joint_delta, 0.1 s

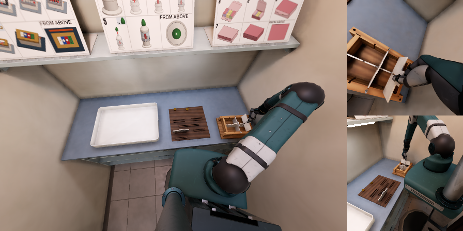R joints 35 61 85 24 -33, 505 -320 138, -48 -6 -87, 88 -8 -48, 0, tips 36 40 124, 20 44 119, 5 36 71. Torso joints 870. Base. Camera 4 185 964, 47 9 -88, 18 -98 0

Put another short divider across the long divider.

R501503499498499500t498503499i500498498m500500500 B500500500
